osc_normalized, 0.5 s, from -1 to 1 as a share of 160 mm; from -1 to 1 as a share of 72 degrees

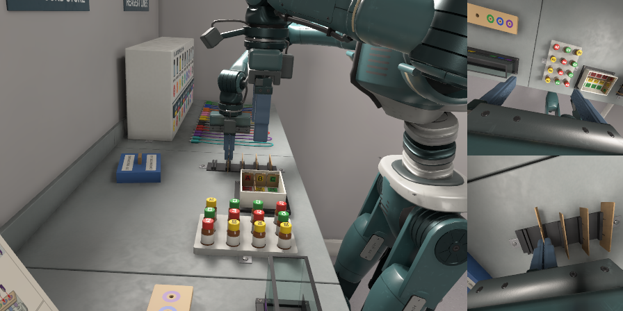R 429 -191 40, -1 0 -100, -100 0 1, 1. L 376 272 255, 0 0 -100, 0 -100 0, 110. Base. Camera 414 942 426, 0 -95 -32, -100 -2 5

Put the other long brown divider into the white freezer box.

[-0.192, 0.377, 0.273, 0.000, 0.000, 0.000, 1.00, 0.000, 0.000, 0.000, 0.000, 0.000, 0.000, -1.00, 0.000, 0.000, 0.000]
